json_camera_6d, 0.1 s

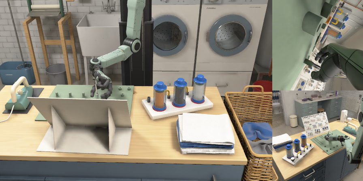R -213 29 1529, -33 66 -67, 94 16 -30, 45, tips 20 24 148, 31 88 150, 8 88 150, -13 48 79. Camera 1725, -2 -86 -51
{"arm": {"position": [-0.213, 0.029, 1.529], "rotation": [0.094, 0.732, 0.675, 0.941, 0.157, -0.300], "gripper": 0.045, "thumb": [0.020, 0.024, 0.148], "index": [0.031, 0.088, 0.150], "middle": [0.008, 0.088, 0.150], "ring": [-0.013, 0.048, 0.079]}}

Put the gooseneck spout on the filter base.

{"arm": {"position": [-0.214, 0.029, 1.527], "rotation": [0.093, 0.732, 0.675, 0.941, 0.157, -0.300], "gripper": 0.038, "thumb": [0.020, 0.027, 0.148], "index": [0.031, 0.085, 0.150], "middle": [0.008, 0.084, 0.150], "ring": [-0.013, 0.048, 0.079]}}
